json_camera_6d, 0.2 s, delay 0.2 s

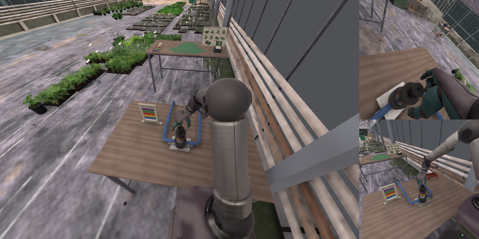R 12 51 737, 0 66 75, -96 22 -19, 54, tips 15 3 124, 14 100 124, 6 44 74, -10 40 66, -22 39 59. Base. Camera 777, 0 -66 -75
{"arm": {"position": [0.012, 0.051, 0.737], "rotation": [0.291, 0.716, -0.634, -0.957, 0.220, -0.191], "gripper": 0.054, "thumb": [0.015, 0.003, 0.124], "index": [0.014, 0.100, 0.124], "middle": [0.006, 0.044, 0.074], "ring": [-0.010, 0.040, 0.066], "little": [-0.022, 0.039, 0.059]}, "base": [0.000, 0.000, 0.000]}

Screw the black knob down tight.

{"arm": {"position": [0.012, 0.052, 0.735], "rotation": [0.287, 0.719, -0.633, -0.958, 0.216, -0.189], "gripper": 0.049, "thumb": [0.015, 0.005, 0.124], "index": [0.015, 0.088, 0.125], "middle": [0.006, 0.044, 0.074], "ring": [-0.010, 0.040, 0.066], "little": [-0.021, 0.039, 0.059]}, "base": [0.000, 0.000, -0.001]}
